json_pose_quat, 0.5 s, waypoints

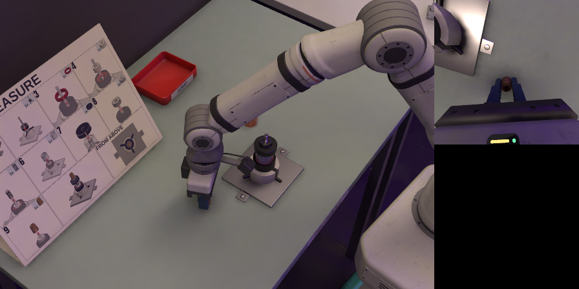R 450 354 15, 0 0 -100, -52 85 0, 21. Base. Camera -106 903 1108, 45 -47 -76, -72 -69 0
{"arm": {"position": [0.450, 0.354, 0.015], "rotation": [0.001, 0.269, -0.963, 0.001], "gripper": 0.021}, "base": [0.000, 0.000, 0.000]}

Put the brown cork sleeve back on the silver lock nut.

{"arm": {"position": [0.446, 0.342, 0.138], "gripper": 0.010}}
